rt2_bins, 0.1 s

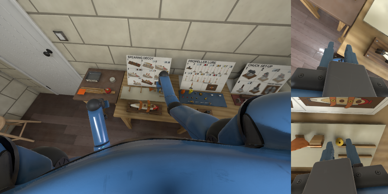R 600 -232 43, 0 0 -100, -3 -100 0, 31. L 456 254 157, 42 4 -91, 10 -99 0, 28. Camera 95 -10 863, 48 -7 -87, -15 -99 0

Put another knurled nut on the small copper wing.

0 128 128 127 128 128 128 172 128 128 128 128 128 128 179
